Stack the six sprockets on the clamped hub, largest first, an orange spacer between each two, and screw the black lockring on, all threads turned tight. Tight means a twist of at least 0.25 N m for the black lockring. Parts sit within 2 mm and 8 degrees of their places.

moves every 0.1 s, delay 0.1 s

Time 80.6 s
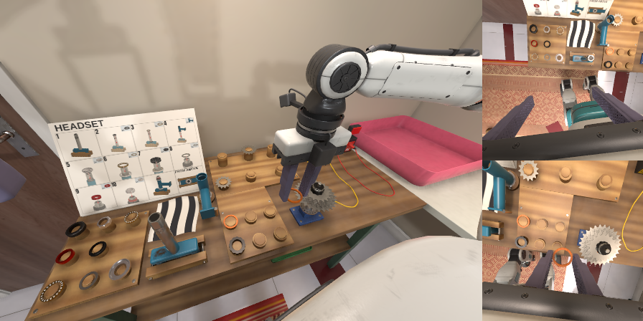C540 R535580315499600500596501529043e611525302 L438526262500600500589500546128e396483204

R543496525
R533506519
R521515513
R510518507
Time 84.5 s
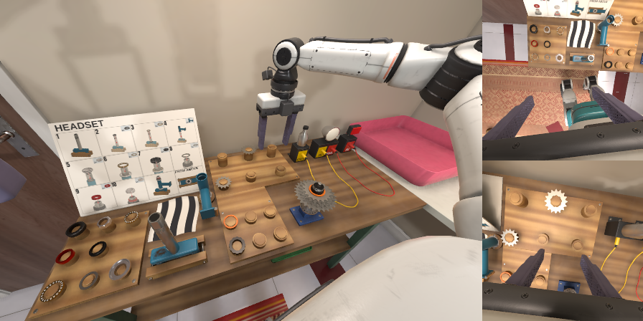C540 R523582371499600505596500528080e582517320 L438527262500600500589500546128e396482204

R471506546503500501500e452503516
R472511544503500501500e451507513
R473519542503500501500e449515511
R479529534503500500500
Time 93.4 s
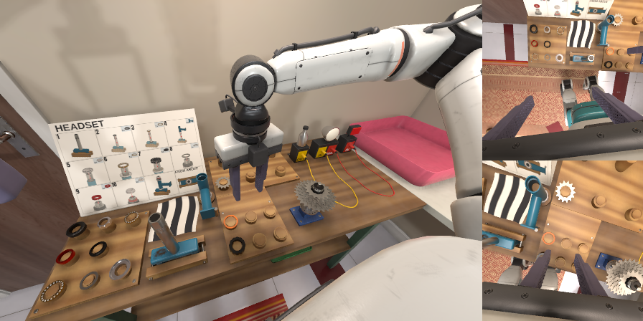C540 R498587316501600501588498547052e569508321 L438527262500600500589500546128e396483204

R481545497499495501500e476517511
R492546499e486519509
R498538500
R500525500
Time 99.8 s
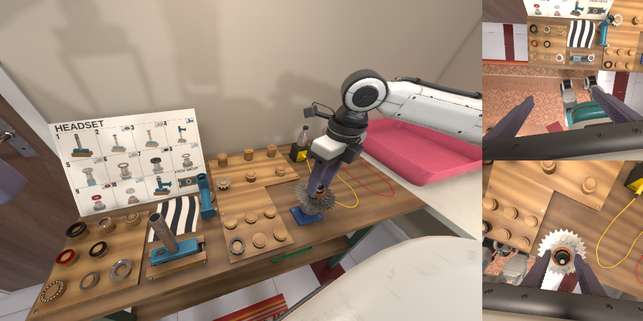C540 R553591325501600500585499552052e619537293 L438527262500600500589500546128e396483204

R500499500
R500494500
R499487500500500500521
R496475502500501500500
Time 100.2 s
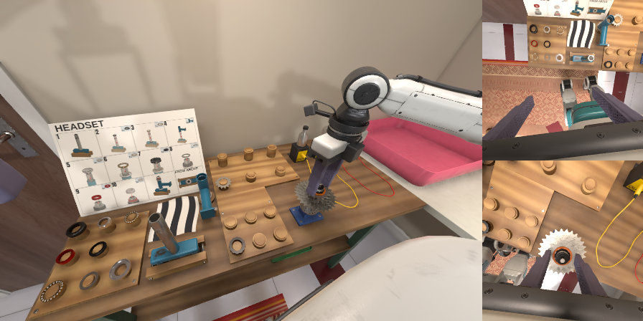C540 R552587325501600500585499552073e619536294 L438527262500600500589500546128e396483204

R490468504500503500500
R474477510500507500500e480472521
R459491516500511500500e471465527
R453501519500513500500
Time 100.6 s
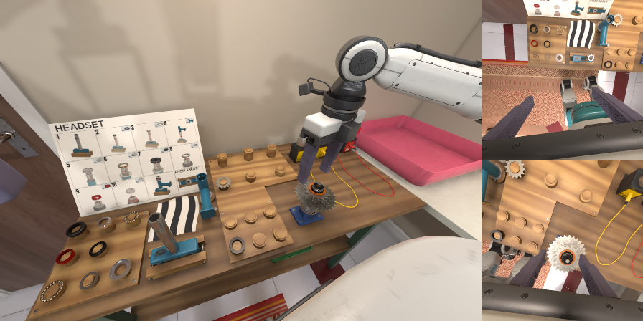C540 R542579329501600500590499544073e611524302 L438527262500600500589500546128e396482204

R452505519500514500500
R451506519500514501500
R451506519500514501500
R451507519501514501500
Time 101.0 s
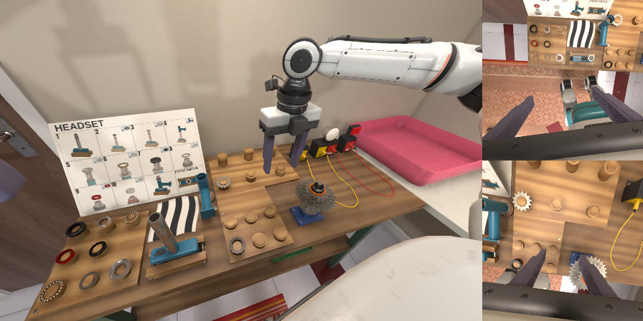C540 R521581337501600499597499524073e592515314 L438526262500600500589500546128e396482204

R451507520501514501500e454487517
R452506520501513501500
R452506520501513501500
R452510519500514501500
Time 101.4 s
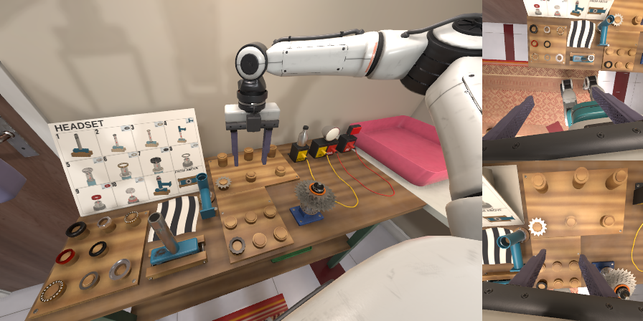C540 R500583346501600500600499503073e570511321 L438527262500600500589500546128e396482204

R454514518500513501500
R462526516501511501500
R472538512501508501500e469515506
R485544507501504501500
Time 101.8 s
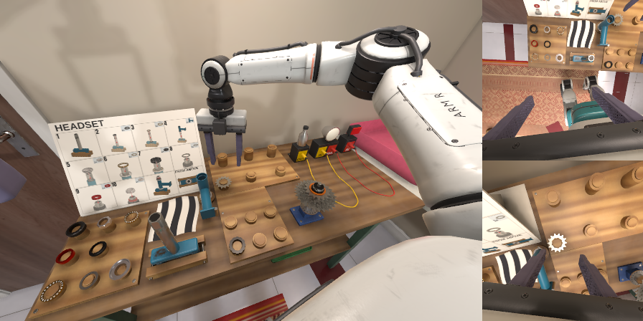C540 R484594352501600499599499487073e552515325 L438527262500600500589500546128e396482204

R494542504
R499532501
R501519501
R501508500
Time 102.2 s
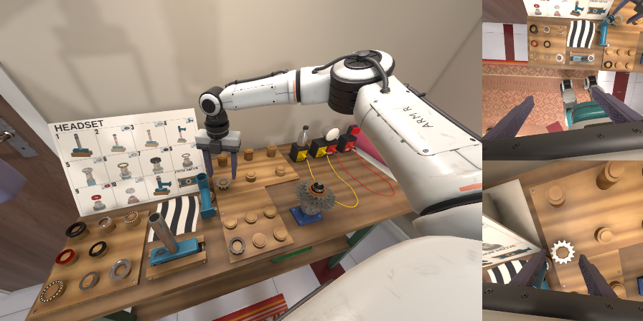C540 R482607353500600500599500486073e550522326 L438527262500600500589500546128e396482204

R501503500
hold
hold
R500503500500501500500
R500507500
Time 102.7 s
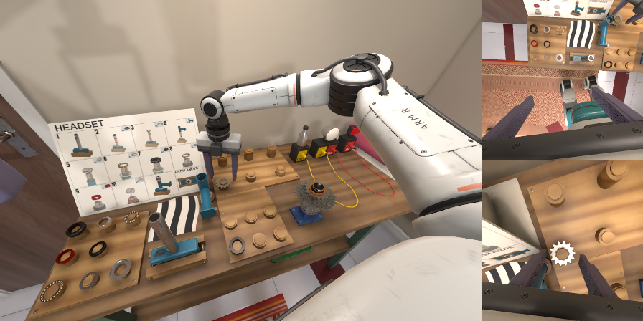C540 R482608353500600500599500485073e550522327 L438527262500600500589500546128e396483204

R500511500
R499512499
R499510499
R500508500
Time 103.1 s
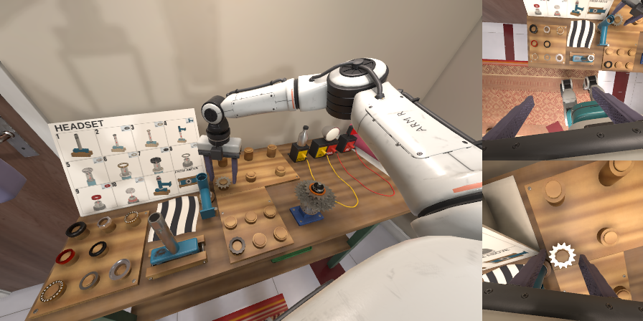C540 R482613353500600500599500485073e549525327 L438527262500600500589500546128e396483204

hold
hold
R500500500500500500480
hold
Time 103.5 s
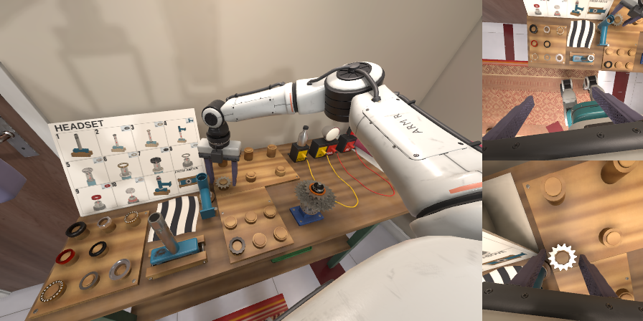C540 R482614353500600500599500485073e549525327 L438527262500600500589500546128e396483204

R500500500
hold
hold
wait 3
R500494500
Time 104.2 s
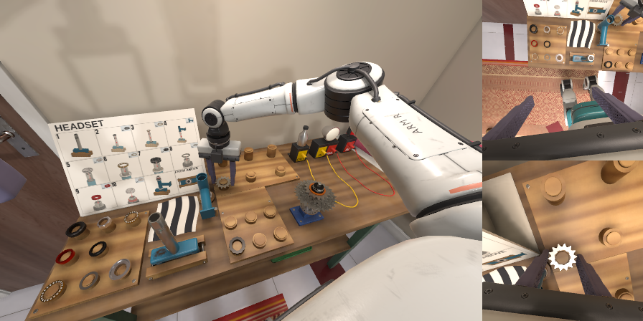C540 R482614353500600500599500485061e549525327 L438527262500600500589500546128e396482204

R500488500e500491498
R500478500e501486497
R500469499
R502458499
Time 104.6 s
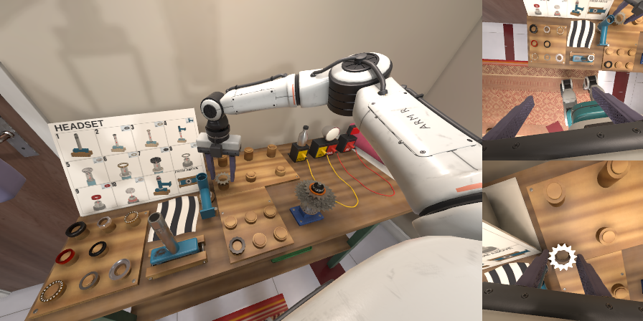C540 R482605353500600500599500485061e550520326 L438527262500600500589500546128e396482204

R505453498
R516457494500498500500e518480494
R528465489500497499500e530480492
R539477485499496500500e540487492
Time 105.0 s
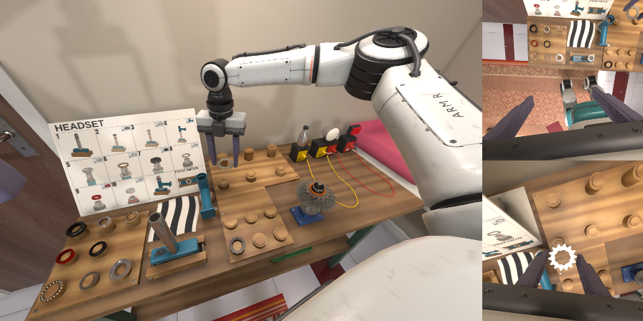C540 R491585349500600501599500488061e559512323 L438527262500600500589500546128e396483204

R545487482499495499500
R547494481499495499500
R547495481499495499500
R548495481499495499500
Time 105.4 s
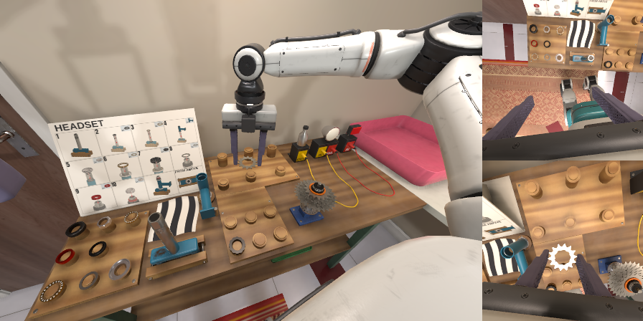C540 R509582342500600501600500495061e580511319 L438526262500600500589500546128e396483204

R548495482499495499500
R547496482499495500500e544511479
R547496481500495500500
R548495481500495499500
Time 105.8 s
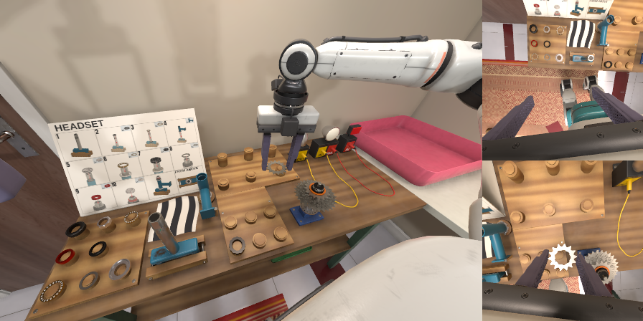C540 R529580334499600501600501503061e601517309 L438527262500600500589500546128e396483204

R548495482499495499500
R545497483499495499500
R540500484499496498500
R529508489499497498500
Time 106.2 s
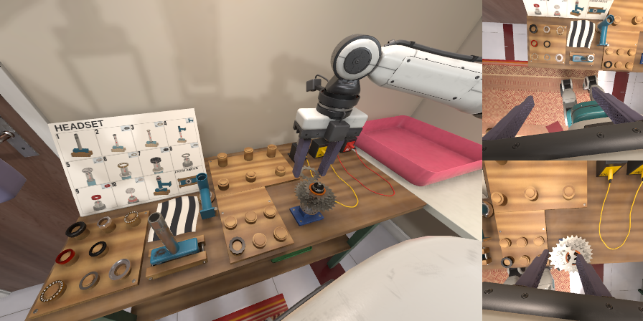C540 R548579326500600500600500510061e615529298 L438527262500600500589500546128e396483204

R517517494500498499500
R508518498
R502514500
R500508500
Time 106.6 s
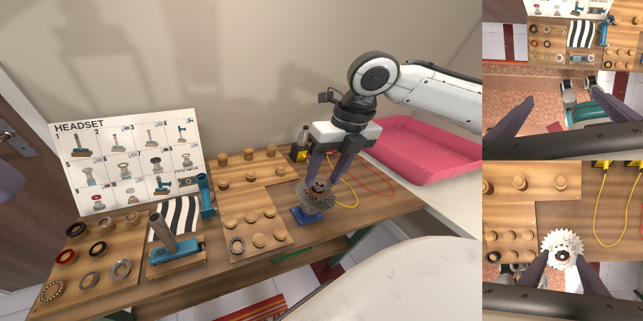C540 R553586325501600500599499512061e619535294 L438527262500600500589500546128e396483204

hold
hold
hold
R500502501
R499504501
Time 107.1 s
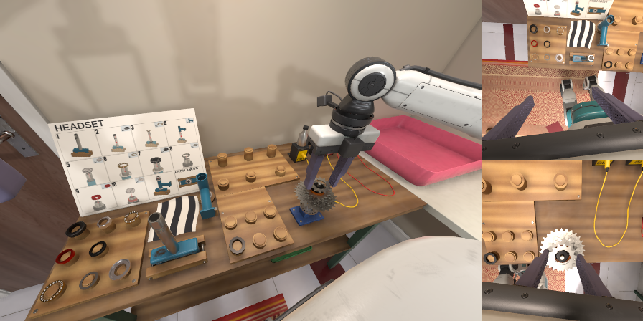C540 R553587325500600500599500512061e619535294 L438527262500600500589500546128e396482204

R499506500
R500508500
R500508500
R500506500
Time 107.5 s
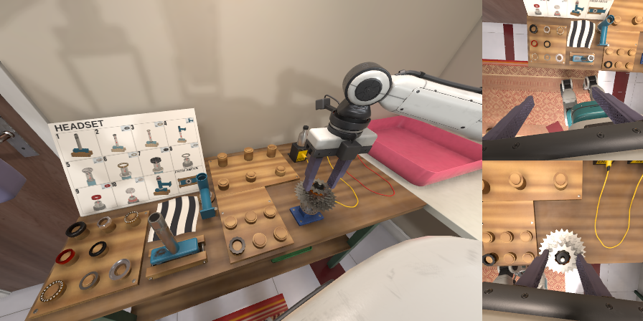C540 R553589325500600500599499511061e619536294 L438527262500600500589500546128e396482204

R500503500
hold
hold
R500500500500500500512
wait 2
